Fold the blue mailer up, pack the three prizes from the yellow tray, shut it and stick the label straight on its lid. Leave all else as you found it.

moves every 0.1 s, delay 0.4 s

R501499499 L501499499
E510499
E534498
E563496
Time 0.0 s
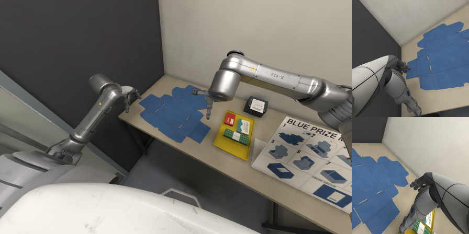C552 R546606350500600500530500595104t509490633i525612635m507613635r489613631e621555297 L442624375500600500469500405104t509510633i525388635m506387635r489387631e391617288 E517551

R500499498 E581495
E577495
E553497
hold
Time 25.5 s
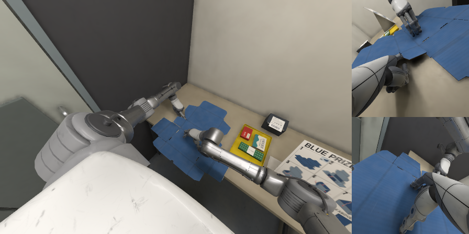C550 R531677343498600503435497576104t509489633i525613635m508612635r489613631e602610256 L508683409495600504424494564000t529409594i529346606m506462576r490466569e462606350 E539550

Rt500502501m498501502 Li501496495m501498497r499497498
Li501495493m501497497r499497498
L498498493500496500500i502494492
R502507498m497502501 L495497484500489499500i502495493m500497497r500499499
L491493477499485499500i503495493
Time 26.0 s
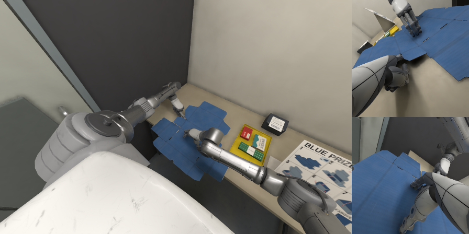C550 R531677343498600503435497576104t509489633i525613635m507612635r489613631e602609256 L507683409496600504424494565000t529409594i528347606m505460573r490462565e462606350 E539550

Rt500503501 L489487475499485499500i507495493
L488482475500488500500i511495494
Rm497504501 L488480476501492501500i510497496
Rt501505501 L489481478500499502500i510499498
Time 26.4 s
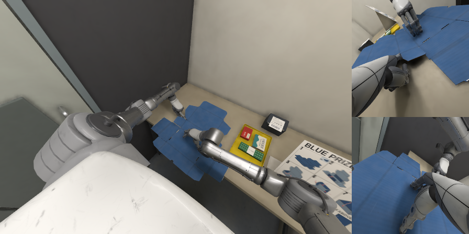C550 R530676343498600503435496576104t509489633i525613635m507611635r489613631e603610255 L506682406495600503418494556000t529409594i525346605m506457570r489459564e451612344 E539550

L491483482497507502500i510500499
Rt501505501 L494486486493513504500i510500500
Rt501505502m497504501 L497490489491516507500i510501501
L498493490489516509500i509500500
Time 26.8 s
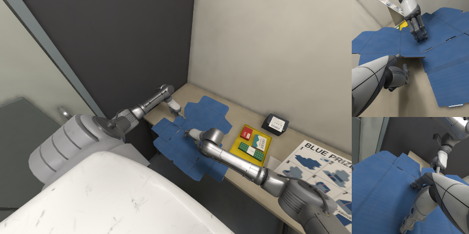C550 R531676343498600503435496576104t509488633i525613635m507612635r489613631e603610255 L501676398494600502409493541000t529409594i526345604m506456570r489459563e437616336 E539550

Rm498504500 L498496489488516510500i510497495
L499499493i510493491
Rt501506502m498503500 L501501500501502500500i511492490
L501503506508494494500i511492489
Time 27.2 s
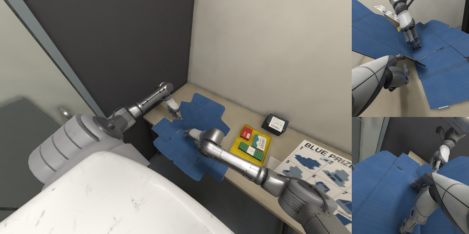C550 R531676343498600503435496576104t509489633i525613635m506612636r489613631e603610256 L498671394487599494417492555000t529409594i529348608m506456570r489459563e441612342 E539550

L501505509512491492500i506497495
Rm498502500 L499507511511492493500i500497495
L496509513507496495500i495496494
Rm498500500 L493510517505500497500i490496494
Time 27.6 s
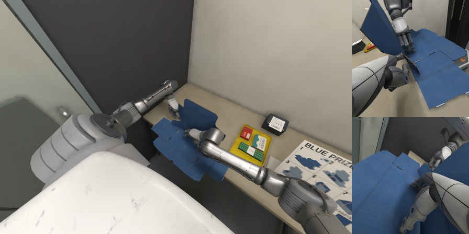C550 R531676343498600503436496576104t509489633i525613635m506614635r489613631e603610255 L497671393482598490421491561000t529409594i533343602m506456570r489459563e442611343 E539550

Rm498500501 L490511521504503498500i490496494
L489508522504504500500i492496494
Rm499500501 L488504520505504503500i498497494
Rm499500501 L491500514505503504500i505499499
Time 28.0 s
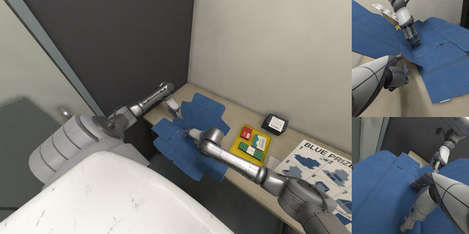C550 R531677343498600503435497576104t509490633i525613635m506614635r489613631e603609256 L497674399491600501415492551000t529409594i531341600m506456570r489459563e440612341 E539550

L496499506504502503500i507502503
Rm499499501 Li506502504
Li504503504
hold
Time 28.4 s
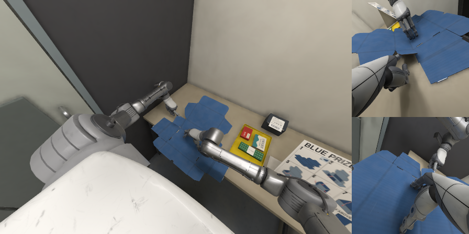C550 R531677343498600503436497576104t509490633i525613635m506614635r489613631e603609256 L492677408489599507417487555000t529409594i522338595m506456570r489459563e443609345 E539550

Li502502502
Rm499498502 Li501504504
Li500506506
Li499507507
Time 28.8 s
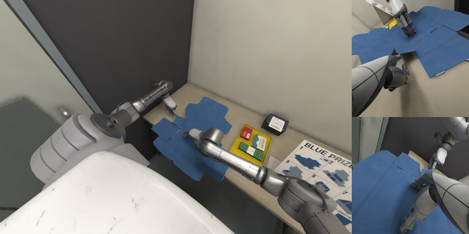C550 R531677343498600503436497576104t509490633i525613635m506614635r489613631e603609256 L492677409488599509418485555000t529409594i529342601m506456570r489459563e443609345 E539550

L500501500i499502502
Rm499498501 Li499498499
hold
Rm499497501 Li500497497
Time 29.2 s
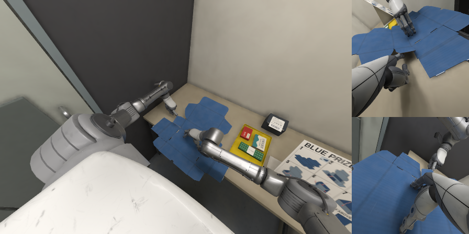C550 R531676343498600503436496577104t509490633i525613635m506614635r489613631e603610256 L492677409488599509418485555000t529409594i530347606m506456570r489459563e443609345 E539550

hold
L499499499
Rt501506502 L495499498501497502500
L491498497501495504500
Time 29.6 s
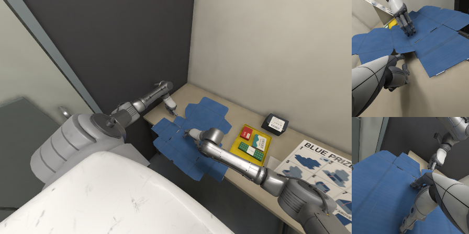C550 R531676343498600503436496577104t509489633i525613635m506614635r489613631e603610256 L492677410488599509418485555000t529409594i529346606m506456570r489459563e443609345 E539550

L490492495501499503500
Rm499497501 L492486493501504501500
Rm499496501 L496482488499508499500
Rt501507502 L501482483498510498500
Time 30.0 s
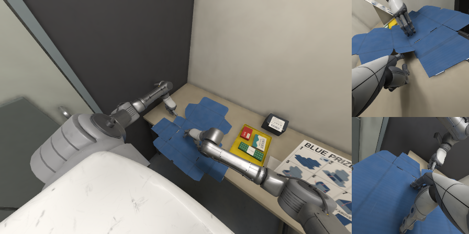C550 R531676343498600503436496577104t509489633i525613635m507613635r489613631e603610256 L491677409486599510417483553000t529409594i529345604m506456570r489459563e441610344 E539550

L508483480498510498500
L514485478499510499500
L520490477500509500500
L523495477500508501500
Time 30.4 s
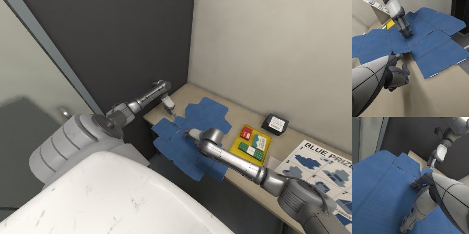C550 R531676343498600503436497577104t509489633i525613635m507614635r489613631e603610256 L488672406486598511421482558000t529409594i529345604m506456570r489459563e435609343 E539550

L526501480500508501500
Rm499495502 L527505484500508501500i501499499
L526509488501507501500i502499499
L521510492501506500500
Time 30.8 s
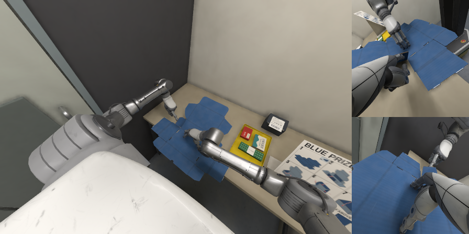C550 R531677343498600503436497577104t509489633i525613635m506614635r489613631e603610256 L494667397488598512429483568000t529409594i528346605m506456570r489459563e434610341 E539550

L501503500500501499500i500499499
L478494508498494499500i498499499
Rt501507502m499494502 L459489513499488499500i497500500
L452488513501484500500i496501501
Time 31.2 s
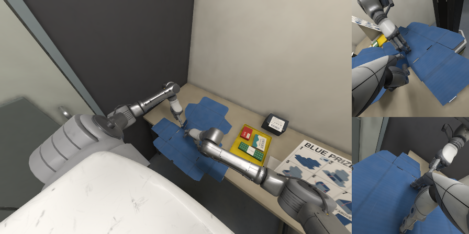C550 R531676343498600503436497577104t509489633i525613635m506614635r489613631e603610256 L504670391488598514437481575000t529409594i530345605m506456570r489459563e440612342 E539550

Rt501508502 L454491510502483502500i499501501e470497489
L461494506502485502500i501500500
L469497498501488501500i502500500
L476499491500490500500
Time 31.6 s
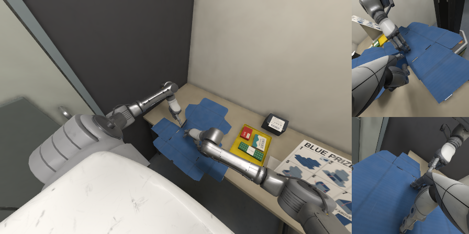C550 R531676343498600503436496577104t509489633i525613635m507613635r489613631e603610256 L494668395488599512430483569000t529409594i528345604m506456570r489459563e431610340 E539550

L486500492500494500500
Rm499494501 L495500496
hold
Rm499493501 L501500500500500500500
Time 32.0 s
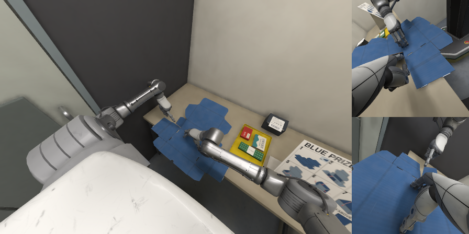C550 R531676343498600503436496577104t509490633i525613635m507613636r489613631e603610256 L479665396484598511418481553000t529409594i529345605m506456570r489459563e420610334 E539550

hold
Le509510496
Rt501509502 Le517518492
Le522522491
